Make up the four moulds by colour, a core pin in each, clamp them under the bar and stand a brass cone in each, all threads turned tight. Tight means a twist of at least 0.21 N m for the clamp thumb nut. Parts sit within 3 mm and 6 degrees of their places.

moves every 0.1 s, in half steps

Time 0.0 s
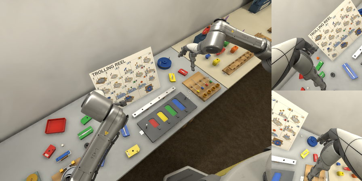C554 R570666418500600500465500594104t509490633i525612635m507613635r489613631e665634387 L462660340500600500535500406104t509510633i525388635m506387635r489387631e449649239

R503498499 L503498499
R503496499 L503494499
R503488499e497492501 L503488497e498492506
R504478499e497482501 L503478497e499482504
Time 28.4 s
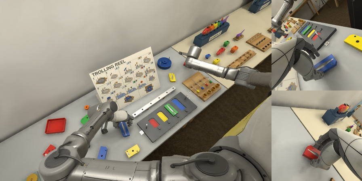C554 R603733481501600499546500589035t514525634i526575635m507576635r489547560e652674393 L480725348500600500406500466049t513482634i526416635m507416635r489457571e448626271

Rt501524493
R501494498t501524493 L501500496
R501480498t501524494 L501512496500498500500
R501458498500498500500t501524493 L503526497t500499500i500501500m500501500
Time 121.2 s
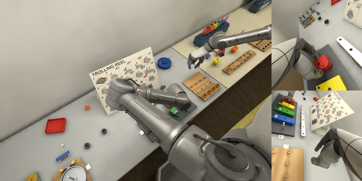C554 R596704444500600500401500487012t515531634i516570636m507547580r489544571e690613416 L526723355501600500579500562034t514478634i525428635m507427635r489454561e485625334

Lt500475494
R497496495 L497500497t500475494
R496496494 L495500496t500475494
R497498495 Lt500476494
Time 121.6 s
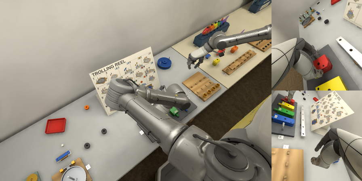C554 R595704444500600500401500487012t515531634i516570636m507547580r489544571e690613416 L525723355501600500579500562034t514478634i525428635m507427635r489454561e485625334

Lt500476494
Lt500475494
Lt500475494
Rt500498501i500504501m500500502 Lt500475494
Rt498488502i500516502m499502516 Lt499476494
Rt496474502i502526502m498520541 Lt499476494
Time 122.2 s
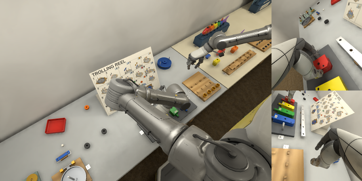C554 R595704444500600500401500487024t514523635i517581638m506547591r489544571e690613416 L525723355501600500579500562034t514478634i525428635m507427635r489454561e485625334

Rt495467499i505531499m497550549 Lt499475494
Rt496472497i507525497m499560535 Lt499475494
Ri507515497m502541512 Lt499476494
Rm503521501 Lt499476494
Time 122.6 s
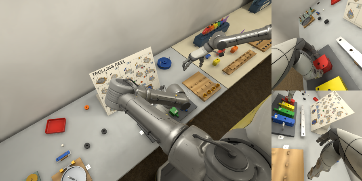C554 R595704444500600500401500487101t509491633i525611635m506607635r489544571e690613416 L525723355501600500579500562034t514478634i525428635m507427635r489454561e485625334

Lt499476494
Rt500499500 Lt499475494
Rm500501500 Lt499475494
L501500496t499476494
L502504494t499476494m500509497
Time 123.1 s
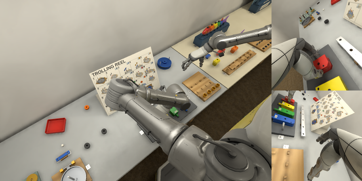C554 R595704444500600500401500487104t509490633i526612635m507613635r489544571e690613416 L525723355501600500579499562034t514478634i525428635m507427635r489454561e485625334

L501508496t499476494
L501512498502502501500t499476494
L499510497t498476494m499509497
L499508496500500500500t498476494i499513496
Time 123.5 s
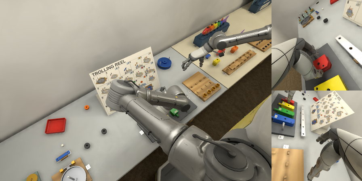C554 R595704444500600500401500487104t509490633i526612635m507613635r489544571e690613416 L525726355500600501579499561034t514478634i525428635m507427635r489454561e485627334

Lt498475494
Lt498476494
L501500498t498476494
Lt498476494
Lt498478495i498512497m500508497
Lt499490498i499505499m500504499
Lt500501500i501500500m499500500
Li500499500m500499500
Rt500502501i500498501m500499500
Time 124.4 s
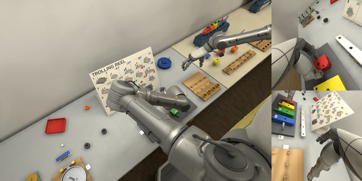C554 R595704444500600500401500487104t509490633i526612635m507613635r489544571e690613416 L525726355500600500579500561038t514480634i526426635m507426636r489454561e486627334

R490498491500504500500t501505501i500494501m500496500 L499498497t500501500i500499500m500499500
R477500480500510500500t501508501i500490501m500492500 L499496497i500498500m500498500
R453504462500522500500t502510500i500489500m500490500 L499484497t499504500i500494500m500494500r500501502
R430506442500532500500t501507500i500491499m500490500 L499468497t500502500i500494500m500494500r500502505
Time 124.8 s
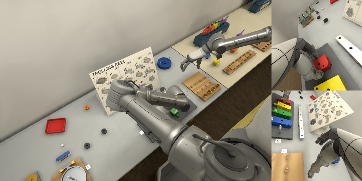C554 R590705440500600500400500496089t510498635i525601636m507605635r489544571e689615417 L525725355500600500579500561042t513482634i526423635m507423636r489454561e485626334

R414506428502538501500i500491499m500490500 L489446494500490500500t500501500r500502507
R407506424502542501500t501503499i500491500m500490500 L475428492500478500500t500498500r500501506
R405506423501546503500t501506500i500490500m500489500 L451438490500456500500t500497500r500501505
R404508425501546503500t502509500i500490500m500489500 L425464486498432499500
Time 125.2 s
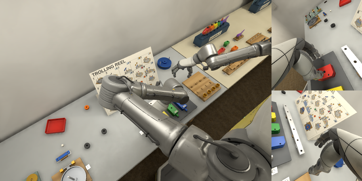C554 R571707425500600499403501526070t511504634i525589636m507592635r489544571e681638414 L520712354500600501567499574046t513481634i526419635m507419636r489456569e478617330

R404508427502546501500t502510500i500494500m500489500 L409486483498420499500r500500502
R402508425502544501500t502510500i500495500m500495500 L407496483500418500500
R403508423502544501500t502510500i500496500m500495500 L407498481500418500500
R405508423502544501500t500501500i500498500m500498500 L409498481500418500500
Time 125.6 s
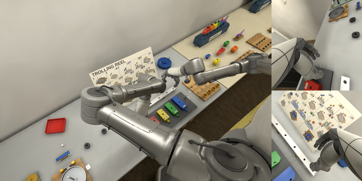C554 R550709410500600499417500556048t513517634i525581635m507582635r489544571e660663407 L500711351500600500512500599045t514480634i526419635m507419636r489457571e466615315

R408512426503544499500t500499500m500499500e365576448 L409498481500418500500e462494435
R414518428503542499500t500501500i500499500m500499500e369560443 L409498483500418500500e467494439
R434536445502530501500t500501500 L408498485500418500500e473498441
R462558467500516500500t500507499i500497499m500497499r500500499 L411498484500420500500e477500442
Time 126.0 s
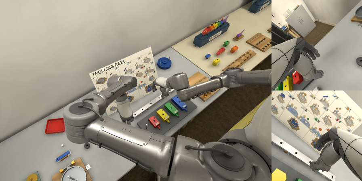C554 R532713396500600500437500577046t513518634i525580635m507580635r489544571e635677395 L480711348500600500452500588045t514480634i526419635m507419636r489457571e458614301

R486560485500508500500t500502500i501500500m500501500r500500501 L413498483500420500500e480504443
R499548496t500502500i500499500m500499500 L414498485500420500500e484506451
R504528499t500506500i500498500m500498500r500500499 L414504485500420500500e488512452
Rt500501500i500501500m500501500r500500499 L416514486502422501500e491516462
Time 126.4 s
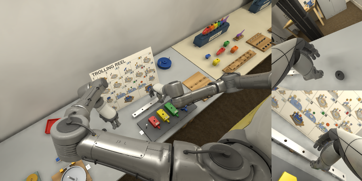C554 R530724395500600500440500580040t514522634i526578635m507578635r489544571e633680390 L460711345501600500410501544045t514480634i526419635m507419636r489457571e454614288

R503502499m500502500r499500500 L435536488502440501500
Rr500500501 L461558492501464503500
Rt500499500 L486562498499484502500
L500548500
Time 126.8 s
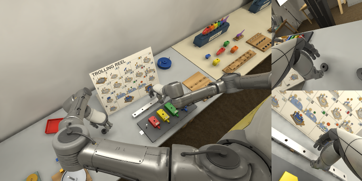C554 R530724394500600500440500580042t514522634i526580635m507580635r489544571e633680390 L450722343501600500401501513045t514480634i526419635m507419636r489457571e455622286

L506528502
hold
hold
hold
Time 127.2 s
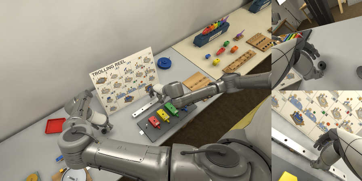C554 R530724395500600500440500580042t514522634i526580635m507580635r489544571e633680390 L450726343500600500401500513045t514480634i526419635m507419636r489457571e456625287

R502498501 L504498499
hold
hold
R506498502 L508496502
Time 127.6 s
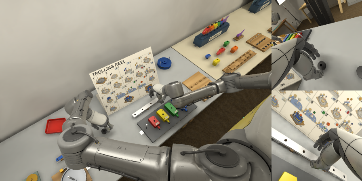C554 R530724395500600500440500580042t514522634i526580635m507580635r489544571e633680390 L450726343500600500401500514045t514480634i526419635m507419636r489457571e456625287

R505498504
L506496500
L504498499
hold
hold
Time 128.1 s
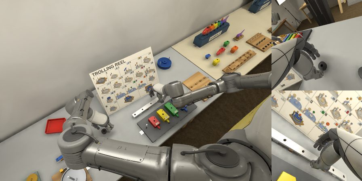C554 R530724395500600500440500580042t514522634i526580635m507580635r489544571e633680391 L451726343500600500401500514045t514480634i526419635m507419636r489457571e456625287

R504506499 L503506499
R505520497501500498500 L503518499i499501500m500501500
R503528497t501504500i500497500m500497500 L503526499t501496500i499504500m500504500
R503530499t501505500i500496500m500495500 L503530499t501495500i500505500m500506500e514522523
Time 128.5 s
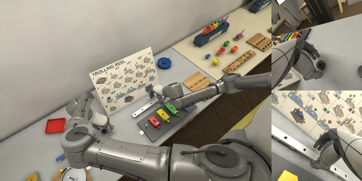C554 R530728395501600500439500580041t514522634i526579635m507579635r489544571e633681389 L450730343500600500401500514043t514479634i525421635m507420636r489457571e457628289

R503522499i500496500 L504522499i500505500m500506500
Rt501504500i500496500m500495500 L503506499t501496500i500505500m500506500
R504500499i500496500m500496500 Lt501496500i500505500m500506500
Rt500503500i500496500m500495500 Lt501496500i500505500m500506500
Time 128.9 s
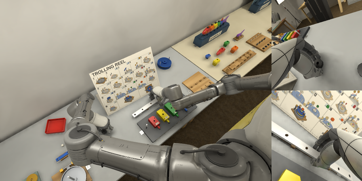C554 R530731395501600500440500580029t515528634i526574635m507573635r489544571e634682388 L450733343500600500401500514029t515473634i525427636m507428636r489457571e458629290

Rt501503500i500496500m500495500 Lt501496500i500505500m500506500
Rt501503500i500496500m500498500 Lt500501500i500506500m500501499
Rt501504500i500496500m500501500 Lt501493499i500503499m500504498
Rt500499500i499500500m500499500 Lt502479494i499508497m499510496r500500498
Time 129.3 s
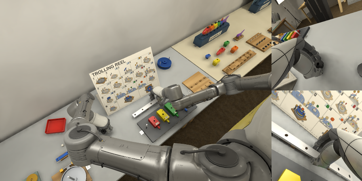C554 R530731395501600500440500580024t515530634i526570635m507570635r489544571e634682388 L450733343500600500401500514026t514474634i526432636m507431635r489457571e458629290

Rt501513497i499494499m500493498r500500498 Lt503468489i498512495m499514494r500500497
Rt502525492i498488496m499487495r500500497 Lt502475492i498511496m499511495r500500497
Rt504533487i498484494m499484493r500500497 Lt502476493i498512496m500513495r500500497
Rt503532487r500500497 Lt502476492i498513496r500500497
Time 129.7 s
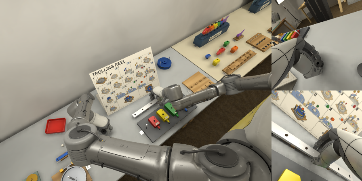C554 R530731395501600500440500580020t516532634i525568635m507568635r489544569e634682388 L450733343500600500401500514023t515471634i526431635m506431635r489456567e458629290

Rt503532487i498484494m499484493r500500497 Lt502475492r500500497
R503498499t503532487r500500497 Lt502474492r500499497
Rt503532487r500500497 L503496499t502473491m499514494r500499497
Rt503532487r500501497 Lt502473491i497513496r500499497
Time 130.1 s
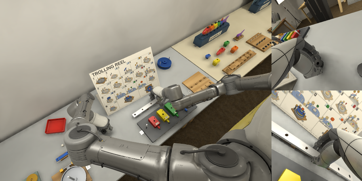C554 R530731395501600500440500580020t516532634i526568635m506568635r489544565e634682388 L450733343500600500401500514023t515471634i526431635m507431635r489456563e458629290

Rt503532487r500501497 Lt503472491i497514496
R503498499t503532487 Lt503471490m499515494r500499498
R503494499t503532487r500501498 Lt503470490i498515495
R503478499t503532487 Lt503470489r500498499
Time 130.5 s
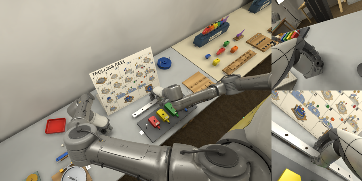C554 R530731395501600500439500580020t516532634i526568635m506568635r489545562e634682388 L450733343500600500401500514023t515471634i526431636m507431635r489454561e458629290

R503454499t503532487r500501499 Lt503469489
R509426492t503532487r500501499e493484521 Lt503469488i497516494m499516493
R519410479t502532487e496486520 Lt503468488
R539420451t502532487m500484493e507498504 Lt503468488m499517493
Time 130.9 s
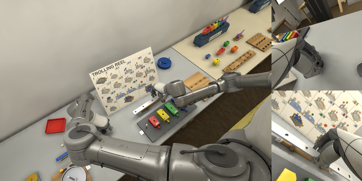C554 R532718393500600500440500580020t516532634i526568635m506568635r489546560e634680391 L450733343500600500401500514023t515470634i526431635m507431635r489453560e458629290

R557442426t502532487e519512487 Lt503467488i497517494
R569470409t502532487e530522472 Lt503467487
R568494413t502532487e532526464 Lt503467487
R545518443501498498500t502532487e528520473 Lt503467487
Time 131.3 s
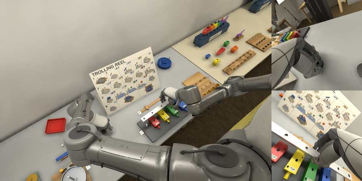C554 R545710376500600501440499580020t516532634i526568635m507569635r489546560e640684386 L450733343500600500401500514023t515471634i526431635m507432636r489453560e458629290

R520530477t502532487e517510487 Lt503467487
R506522494t502532487e506502496 Lt503467487m499517492
Rt502532487 Lt503467487
Rt502532487 Lt503467487
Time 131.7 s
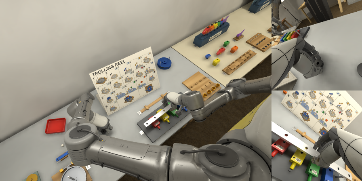C554 R547715373501600501439500579020t516532634i526568635m507569635r489546560e642685384 L450733343500600500401500514023t515470634i526431635m506432636r489453560e458629290

Rt502532487 Lt503467488
Rt502532487 Lt503467488
R502500501500502500500t502532487 Lt503467488
R501504503501504498500t502532487 Lt503467488
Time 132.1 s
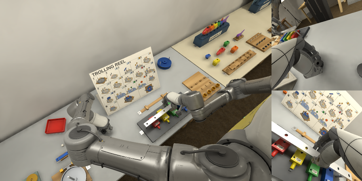C554 R547715372501600501439500579020t516532634i526568635m507569635r489546560e642685383 L450733343500600500401500514023t515470634i526431635m506432635r489453560e458629290

R504508501t502532487 Lt503467488
R504510501t502532487 Lt502467487m500516493
R503510499t502532487 Lt502467487
R503506499t502532487 Lt502467487
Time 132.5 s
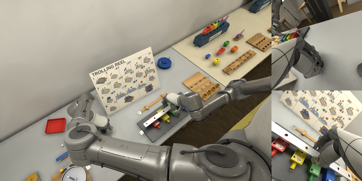C554 R547717373502600501440500580020t516532634i526568635m507569635r489546560e642686383 L450733343500600500401500514023t515471634i526431635m506432635r489453560e458629290

Rt502532487 Lt502467488
Rt502532487 Lt502467488
Rt502532487 Lt502467488
Rt502532487 Lt502467487
R502500501t502532487 Lt502467487
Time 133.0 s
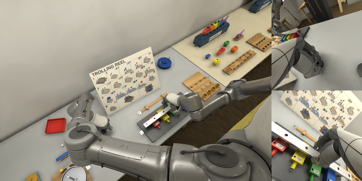C554 R547718373502600501440500580020t516532634i526568635m507569635r489546560e643686382 L450733343500600500401500514023t515471634i526431635m506432635r489453560e458629290

R502510501t502532487 Lt502467488
R504518499t502532487 Lt502467488
R504520499t502532487 Lt502467488
R503518499t502532487 Lt502467487
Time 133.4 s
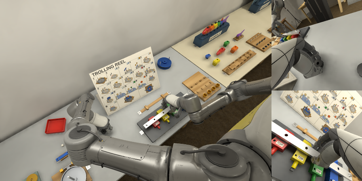C554 R547722373502600501440500580020t516532634i526568635m507569635r489546560e644686382 L450733343500600500401500514023t515471634i526431635m506432635r489453560e458629290

R503510499t502532487 Lt502467487
Rt502532487 Lt502467487
Rt502532487 Lt501467488
Rt501532487 Lt501467488
R503500499t501523492i498488496m499488495 L503494499t501469488i497516494m500515493
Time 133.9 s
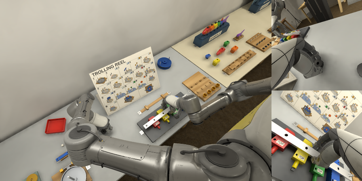C554 R547723373502600501440500580020t516532634i526568635m507569635r489546560e644687381 L450733343500600500401500514023t515471634i526431635m506432635r489453560e458629290

Rt500507498i499497499m500497499 L503478499t500472490i497515495m500514494
Rt500499500i500501500m500501500 L503456499t500474491i498514495m500513495
R503496499 L503428499t500475492i498513496m500512495
Ri500501500m500501500 L504408499t500476492e480440477
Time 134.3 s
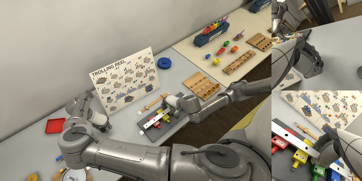C554 R547723373502600501440500580024t515530634i526570635m507570635r489546560e644687381 L450724343500600500401500514023t515471634i526431635m507432636r489453560e455623287

Rt500500499e498496508 L511398499500498500500t499477493i498512496m499511496e481432473
R504492501t500498500i500503500m500503500 L523400501500496500500t499477493e484436470
R504478501t499493500i500507500m500507500r500499504 L550410501501490498500t499478493e487442462
R503458503t499493500r500499506 L579428502501482498500t499478493i498511496e490448459
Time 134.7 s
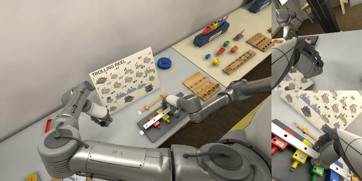C554 R547721373502600501440500580030t515527634i526574635m507574635r489546561e644686382 L455704343499600501401499510023t515471634i526431635m506432636r489453560e451608278

R507436517502494501500t499496500r500499506 L604454502501476498500t499478493e494462467
R515426538500488500500r500499506 L618474504499474497500t499478494e497474478
R527446574497476501500r500499505 L625484509499472497500t499479494e497480491
R537472602499466502500r500499504 L628486514501470498500t499479494
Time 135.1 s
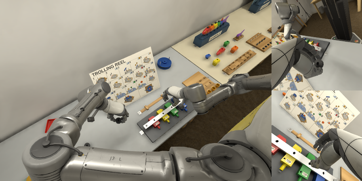C554 R550709381501600501433500574038t514523634i526578635m507578636r489544569e648680392 L479697344499600500400499491023t515471634i525431635m506432636r489453560e450601272

R548486614499462502500 L628486520501470498500t499478494m500510496
R554490614497460501500e606398570 L627490522501470498500t499478493
R559492611497458501500e604386561 L624494525502468501500t499478493
R565494607499458502500e597380550 L621496530503468499500t499478493
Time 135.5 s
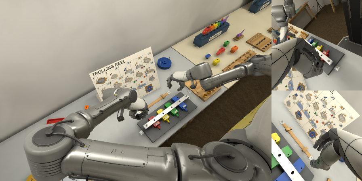C554 R561706405501600500414501551038t514523634i526578635m507578636r489544571e670659407 L505695349498600499405498469023t515471634i525431635m506432636r489453560e451597277

R572494603499456502500 L621496536503468499500t498478494
R575494600499456502500 L621498541501468498500t498478494
R581494595499456502500 L622498545503468497500t498478494
R585494588498456499500 L616500552505466497500t498478493m500510496
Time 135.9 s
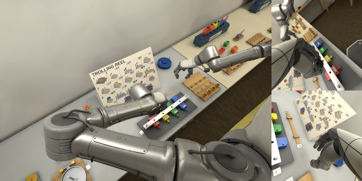C554 R576706427500600500402500519038t514523634i526578635m507578636r489544571e686632414 L531694358499600498415498448024t515472634i525431635m506432636r489453560e454607289

R586492580498458499500 L609504558504466499500t498478493
R579492569500464500500 L605506565503466499500t498478493i499510497
R563494554500472500500 L603508571503464499500t498478493
R545494536500480500500 L602510575504464499500t498478493
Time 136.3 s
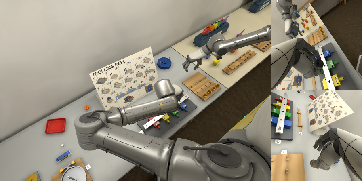C554 R592705442500600500400500492038t514523634i526578635m507578636r489544571e688610417 L553695372500600498431499428023t515471634i526431635m507432636r489453560e464632304

R523496514500490500500 L596512579504466499500t498478494
R508498501 L591512582504466499500t498478494
L586516584502466501500t498478494
L577526579502468501500t498478493
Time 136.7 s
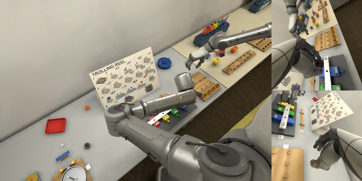C554 R596704444499600500401499488038t514523634i526578635m507578636r489544571e689609417 L573698389500600499451499413023t515471634i526431635m507432636r489453560e485648321

L553548557504478501500t498478493e579546536
L528562532504488501500t498478493
L512560510t498478493
L502546501503498499500t498478493
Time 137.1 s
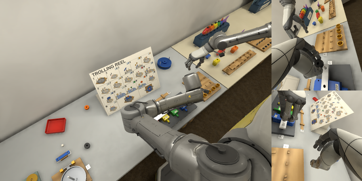C554 R596704444500600500401500488038t514523634i526578635m507578636r489544571e689609417 L581710398500600499461499408023t515471634i526431635m507432636r489453560e497657325

L499524497t498478494
Lt498478494
Lt498478493
Lt498478493
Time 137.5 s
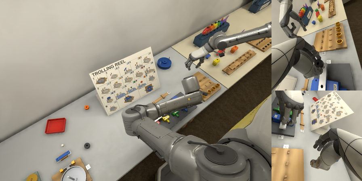C554 R596704444500600500401500488038t514523634i526578635m507578636r489544571e689609417 L581713398500600500461500408023t515471634i526431635m507432636r489453560e498659324

Lt498478493
Lt498478493
R496496494 L497500495t498478493
R496496492 Lt498478493
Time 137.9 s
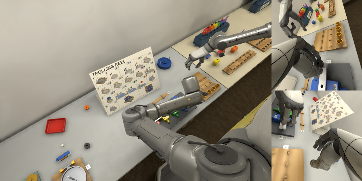C554 R595704444500600500401500488038t514523634i526578635m507578636r489544571e689609418 L581713398500600500461500408023t515471634i526431635m507432636r489453560e498659324

L497498497t498478494
Lt498478494
R499498497 L499498497t498478493
Lt498478493
L501500498t498478493
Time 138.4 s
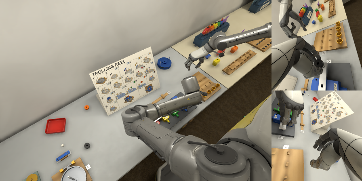C554 R595704444500600500401500488038t514523634i526578635m507578636r489544571e689609418 L580713398500600500461500408023t515471634i526431635m507432636r489453560e497659323

L501502498t498478493
L500506500t498478493
L500508500t498478493
L501510498t498478493
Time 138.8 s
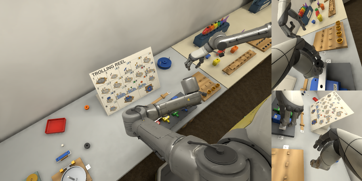C554 R595704444500600500401500488038t514523634i526578635m507578636r489544571e689609418 L580715398500600500461500408023t515471634i526431635m507432636r489453560e498660323

L501508498t498478494
L501504498t498478494
Lt498478493
Lt498478493
Lt498478493
Lt498478493
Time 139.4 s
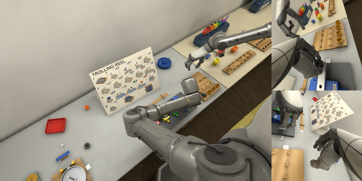C554 R595704444500600500401500488038t514523634i526578635m507578636r489544571e689609418 L581716398500600500461500408023t515471634i526431635m507432636r489453560e499660323

L499500496t498478493
L499504496t498478493
L499508497t498478493i497511497
L501510498t498478494
